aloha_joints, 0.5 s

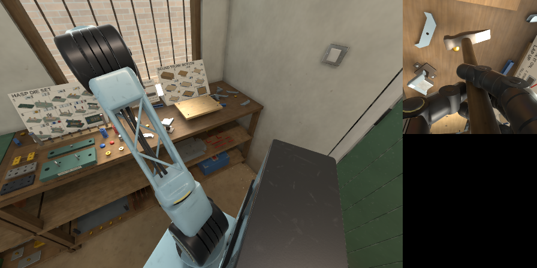R joints 13 30 -14 76 -13 66 6, 745 -376 244, 0 -36 -93, 89 -42 16, 7, tips 0 -12 173, 30 -9 172, 0 19 179, -30 -7 171. Torso joints 313. Base. Head -61 42. Camera -19 130 691, 36 -65 -67, -88 -48 0
[0.223, 0.525, -0.251, 1.328, -0.224, 1.159, 0.109, 0.05, 0.000, -0.012, 0.173, 0.030, -0.009, 0.172, 0.000, 0.019, 0.179, -0.030, -0.007, 0.171, 0.313, 0.000, 0.000, 0.000, -1.069, 0.739]

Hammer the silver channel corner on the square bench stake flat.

[0.223, 0.520, -0.251, 1.332, -0.224, 1.158, 0.109, 0.00, 0.000, 0.002, 0.167, 0.030, -0.009, 0.173, 0.000, -0.004, 0.169, -0.030, -0.007, 0.172, 0.313, -0.100, -0.002, 0.037, -1.069, 0.738]
